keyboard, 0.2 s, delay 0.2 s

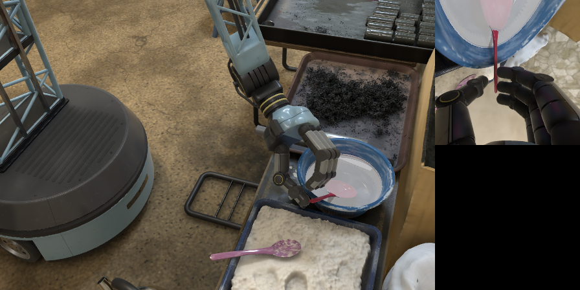R 157 738 596, 44 43 -79, 75 -65 6, 19, tips 0 -53 176, 30 -11 160, 0 -11 160, -30 -11 160. Camera 1294, -5 71 70, 100 7 0

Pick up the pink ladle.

> d2 f2 s6
